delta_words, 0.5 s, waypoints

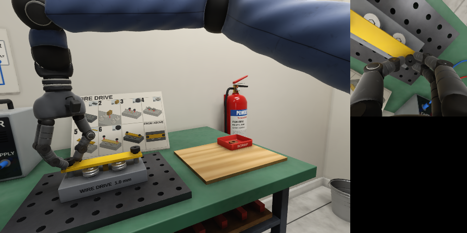R -294 172 421, -1 100 0, -61 -1 -79, 17, tips 0 -19 175, 15 20 178, -15 20 177. Base. Camera 266, -1 18 98, 100 6 0

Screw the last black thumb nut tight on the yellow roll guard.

R right 2 up 2 near 3 cw 51 close 14t500526487i500477490m500480492
